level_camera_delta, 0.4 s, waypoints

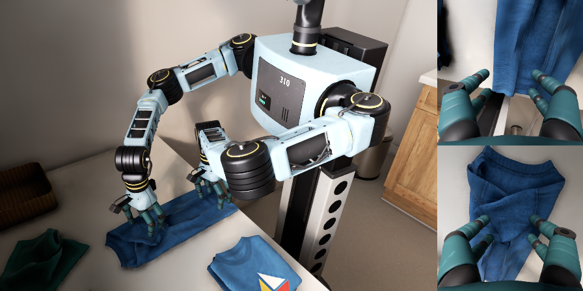R -189 711 648, 6 100 -3, -80 7 60, 61, tips 18 -40 131, 19 38 131, -19 37 131, -19 -37 131. L 5 698 745, 10 99 -10, -71 14 69, 66, tips 18 41 131, 19 -41 131, -19 -41 131, -19 40 131. Base. Camera 759, 1 56 83, 100 -3 0

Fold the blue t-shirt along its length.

R477478508503553499505t500499500i500504500m500503500r500496500 L482477431501458504501t500500500i500500500m500500500r500500500 B500500500
